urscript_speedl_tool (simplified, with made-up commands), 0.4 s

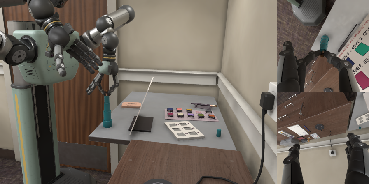R -181 107 707, 56 77 -30, 47 1 88, 126, tips 0 -75 145, 23 74 147, 0 74 147, -23 74 147. L -144 266 1036, -8 100 -1, 97 8 23, 6, tips 0 11 145, 23 -87 141, 0 -12 147, -23 -83 143. Base. Camera 440, 0 25 97, 100 -1 0

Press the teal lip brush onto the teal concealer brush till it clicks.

right: speedl(in_tool([0.000, 0.000, 0.000, 0.00, 0.00, 0.00]), a=5)
right: rq_move(0)
right: set_thumb([0.000, 0.000, 0.000])
right: set_index([0.000, 0.000, 0.000])
right: set_middle([0.000, 0.000, 0.000])
right: set_ring([0.000, 0.000, 0.000])
left: speedl(in_tool([-0.001, 0.001, 0.002, 0.00, 0.00, 0.00]), a=5)
left: rq_move(236)
left: set_thumb([0.000, 0.012, 0.002])
left: set_index([0.000, 0.002, 0.002])
left: set_middle([0.000, -0.012, 0.001])
left: set_ring([0.000, 0.000, 0.000])
set_base([0.000, 0.000, 0.000])
